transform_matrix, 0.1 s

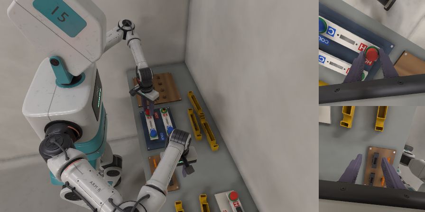R 428 -217 108, 0 0 -100, -99 -12 0, 53. L 336 200 57, 1 0 -100, -69 73 0, 37. Base. Camera 325 -643 991, 6 68 -73, 99 -10 -2
right matrix: 0.117 -0.993 -0.001 0.428 -0.993 -0.117 0.001 -0.217 -0.001 0.001 -1.000 0.108; gripper: 0.053
left matrix: -0.728 -0.686 0.007 0.336 -0.686 0.728 0.000 0.200 -0.005 -0.005 -1.000 0.057; gripper: 0.037
base: 0.000 0.000 0.000

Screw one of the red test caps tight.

left matrix: -0.304 -0.953 0.006 0.336 -0.953 0.304 0.003 0.200 -0.005 -0.005 -1.000 0.056; gripper: 0.000
